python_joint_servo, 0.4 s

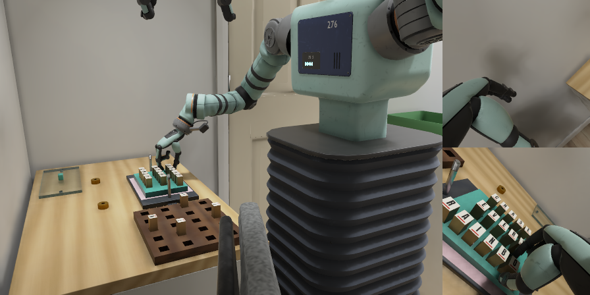R joints -1 50 -18 122 42 -77 63, 386 -308 30, 0 0 -100, 100 -4 0, 14, tips 13 21 104, 13 58 105, 5 36 56. L joints 89 82 -59 110 109 -95 80, 498 266 402, 0 0 -100, -100 0 0, 81, tips 13 10 103, 18 -89 104, 3 -90 105. Torso joints 308. Base. Camera 638 671 350, -39 -89 -25, -92 40 -1
right.servo_j([-0.011, 0.870, -0.321, 2.126, 0.742, -1.342, 1.107])
right.gripper.move(0.014)
right.move_thumb(0.013, 0.021, 0.104)
right.move_index(0.013, 0.058, 0.105)
right.move_middle(0.005, 0.036, 0.056)
left.servo_j([1.561, 1.427, -1.036, 1.922, 1.911, -1.653, 1.396])
left.gripper.move(0.081)
left.move_thumb(0.013, 0.010, 0.103)
left.move_index(0.018, -0.089, 0.104)
left.move_middle(0.003, -0.090, 0.105)
torso.move(0.308)
base.move(0.000, 0.000, 0.000)

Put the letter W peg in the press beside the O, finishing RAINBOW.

right.servo_j([0.010, 0.893, -0.295, 2.182, 0.812, -1.427, 1.148])
right.gripper.move(0.016)
right.move_thumb(0.013, 0.020, 0.104)
right.move_index(0.013, 0.059, 0.105)
right.move_middle(0.005, 0.037, 0.062)
